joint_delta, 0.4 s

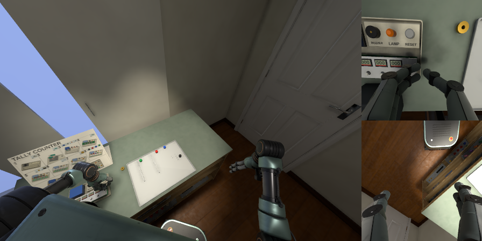R joints 10 5 106 5 -115 -89, 452 -258 1014, 0 0 -100, 0 100 0, 126, tips 0 -75 146, 12 74 147, -12 74 147. L joints -32 53 88 54 -57 129, 245 523 848, -1 -1 -100, 65 -76 0, 4, tips 0 11 145, 12 -10 147, -12 -10 147. Torso joints 902. Base. Head 14 46. Camera 130 21 1664, 68 16 -72, 23 -97 0

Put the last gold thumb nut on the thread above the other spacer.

L703376383388388093528t500513500i500487500m500487500 B500500500
